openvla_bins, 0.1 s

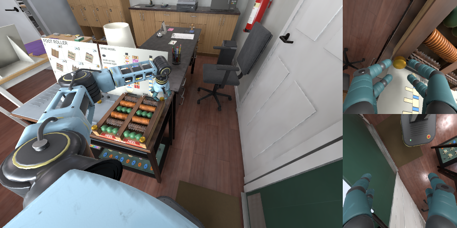R 396 206 201, 0 66 75, -74 -51 44, 112, tips 19 -66 131, 19 66 131, -19 66 131, -19 -66 131. L -61 -108 721, -9 44 90, -95 23 -21, 33, tips 19 25 131, 19 -25 131, -19 -24 131, -19 24 131. Base. Head 33 49. Camera 551, 0 -66 -75

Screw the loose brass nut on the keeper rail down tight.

128 128 128 128 128 128 255 128 128 128 128 128 128 128 128 128 128 128 128 128 128 128 128 128 128 71 128 126 128 128 130 128 128 129 128 128 126 128 128 128 128 128 128
